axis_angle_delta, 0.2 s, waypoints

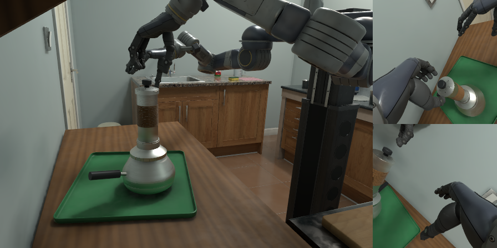R 521 -244 299, 49 12 -87, 84 20 50, 96, tips 15 -10 124, 21 103 125, 4 103 125, -13 104 122, -28 102 103. L 562 -19 359, 8 -6 -100, -70 71 -10, 54, tips 15 -13 125, 21 -82 125, 4 -82 125, -13 -81 122, -28 -84 110. Base. Camera 792 684 422, -41 -87 -29, -91 42 2

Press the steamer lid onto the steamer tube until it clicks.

right position: 0.0 0.1 0.0; rotation: -0.96 -0.14 -0.25 0.1; thumb: 0.0 0.0 0.0; index: 0.0 0.0 0.0; middle: 0.0 0.0 0.0; ring: 0.0 -0.1 0.0; little: 0.0 0.0 0.0
left position: -3.2 3.4 0.4; rotation: -0.76 -0.65 0.01 5.6; gripper: 9.6; thumb: 0.0 2.4 -0.1; index: -0.1 -2.1 -0.1; middle: 0.0 -2.3 0.0; ring: 0.0 -2.1 -0.1; little: 0.1 -1.6 -0.5
base: 0.0 0.0 0.0
